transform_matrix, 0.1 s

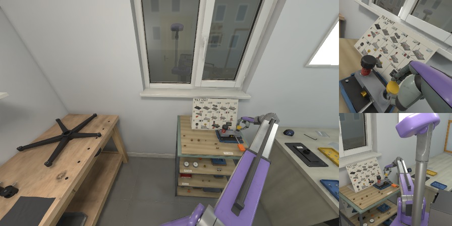R 593 -590 139, 11 21 -97, 99 7 13, 28, tips 15 25 122, 24 68 123, 6 68 123, -8 29 64, -17 31 57. Base. Camera 41 149 798, 79 -18 -59, -23 -97 0
matrix: -0.095 0.989 0.112 0.593 0.975 0.070 0.209 -0.590 0.199 0.129 -0.971 0.139; gripper: 0.028; thumb: 0.015 0.025 0.122; index: 0.024 0.068 0.123; middle: 0.006 0.068 0.123; ring: -0.008 0.029 0.064; little: -0.017 0.031 0.057
base: 0.000 0.000 0.000

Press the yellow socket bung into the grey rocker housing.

matrix: -0.095 0.989 0.112 0.592 0.975 0.070 0.209 -0.591 0.199 0.129 -0.972 0.133; gripper: 0.013; thumb: 0.017 0.040 0.118; index: 0.023 0.060 0.121; middle: 0.006 0.060 0.121; little: -0.016 0.031 0.058
